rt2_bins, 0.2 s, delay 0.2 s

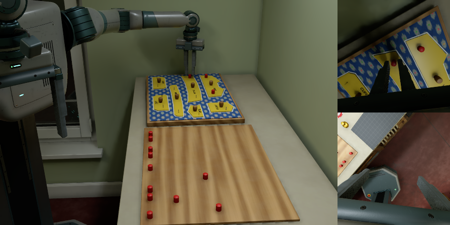R 433 -302 331, 0 0 -100, -38 -93 0, 128. L 158 893 56, 0 0 -100, 97 23 0, 22. Base. Camera 982 -707 677, -46 78 -42, 86 50 -2

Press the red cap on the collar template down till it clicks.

0 128 128 128 128 128 128 0 128 128 128 128 128 128 255 128 128 128
